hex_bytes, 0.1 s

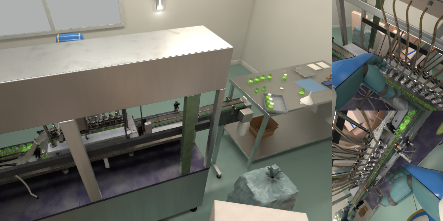R -845 913 1447, 98 21 7, -17 89 -41, 52, tips 15 15 124, 21 80 126, 4 83 125. L -461 979 1499, -55 52 -65, -83 -22 52, 71, tips 15 -5 125, 21 -90 126, 4 -91 125. Base. Camera 2236, 0 63 77, 100 0 0

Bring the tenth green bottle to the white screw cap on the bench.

86887D7DA93A8AF8F99DF8108A67E58007867F58007CA7F37BB7D682176A8827FE343800800800800800800800800800800800800
